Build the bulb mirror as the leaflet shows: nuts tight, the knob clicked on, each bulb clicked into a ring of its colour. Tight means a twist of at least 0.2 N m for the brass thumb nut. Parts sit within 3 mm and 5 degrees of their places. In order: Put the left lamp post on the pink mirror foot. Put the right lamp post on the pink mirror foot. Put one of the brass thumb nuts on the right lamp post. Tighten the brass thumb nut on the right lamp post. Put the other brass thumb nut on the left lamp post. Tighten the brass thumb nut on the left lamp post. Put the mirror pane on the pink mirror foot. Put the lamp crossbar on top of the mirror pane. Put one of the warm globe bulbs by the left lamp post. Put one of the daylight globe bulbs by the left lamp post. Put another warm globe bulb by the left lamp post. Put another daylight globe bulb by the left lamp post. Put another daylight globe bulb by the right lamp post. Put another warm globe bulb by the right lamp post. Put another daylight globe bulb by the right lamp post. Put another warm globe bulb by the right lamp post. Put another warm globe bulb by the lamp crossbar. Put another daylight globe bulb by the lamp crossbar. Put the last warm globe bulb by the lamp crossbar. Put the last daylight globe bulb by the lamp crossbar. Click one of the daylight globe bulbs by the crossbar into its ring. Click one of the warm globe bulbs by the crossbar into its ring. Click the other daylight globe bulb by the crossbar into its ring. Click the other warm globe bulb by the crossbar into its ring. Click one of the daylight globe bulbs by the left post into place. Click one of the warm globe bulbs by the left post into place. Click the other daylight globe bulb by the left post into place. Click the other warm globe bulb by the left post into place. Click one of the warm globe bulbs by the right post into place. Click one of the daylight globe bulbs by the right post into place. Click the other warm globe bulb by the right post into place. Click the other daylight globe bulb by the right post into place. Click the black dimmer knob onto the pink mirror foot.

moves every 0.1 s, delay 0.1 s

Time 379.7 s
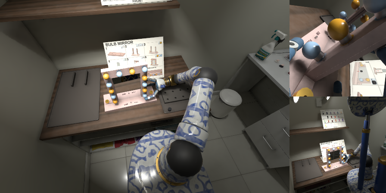C555 R500667384404512475473467590111t500427647i551529647m449529647e568599346 E490555

R500501499498501499500i490494500m510494500
R500501499i490494500m510494500
R500501498498500500500i490494500m510494500
R501501498498500500500i490494500m510494500
R501501498498500499500t500502501m508496500
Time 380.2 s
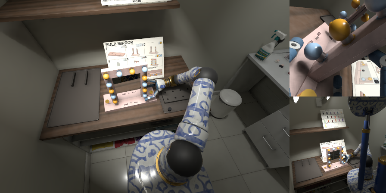C555 R500668384404512476473470592089t500426647i537522647m463521647e568599346 E490555

R501501498t500523500i487492496m512493496
R500501498499500500500t500538498i473483488m526485488
R501501498498500500500t500549492i462475476m537479477
R501501499t500542491i467476477
R501501500499500499500t500544488i477476482m524483483
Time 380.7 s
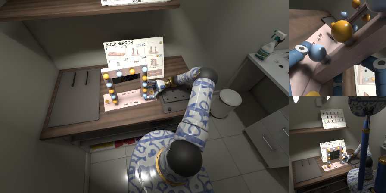C555 R500669383404512475473474593048t500443647i513517641m487510640e568599346 E490555

R502500500t500544488i492481493m519480485
R502500500499501500500t500542489i494480494m518479484
R502500499498501500500m517477483
Ri492479491m516476482
R501501498499499500500i492478491
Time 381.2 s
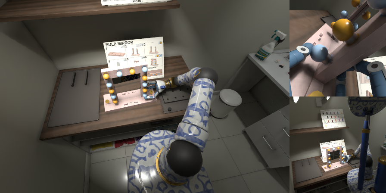C555 R500670382404512476474476594040t500445646i504515639m492512640e568599345 E490555

R502501498498499499500i493479492m515475482
R502501498i494479492
R502501497i495479492m514473481
R502501497499499500500i495479493m513473482
Ri496479493m512472481
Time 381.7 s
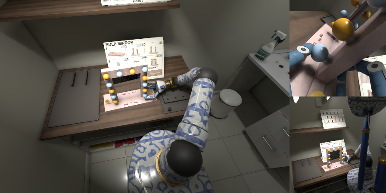C555 R501670382404512476474478594040t500445646i505515639m493513640e568599345 E490555

Ri497479493m512471481
Ri497479494m511471481
Rt500537491i496484495m513474482
Rt500517498i498494498m505487493
R502500498t500499500i502500500m498500500
Rm497500500
R501499499501499500500t500498500i503500500m497500500
R500498500502499500500t500498500i503499500m497499500
R499497502504499501500t500496500i505500501m496500500
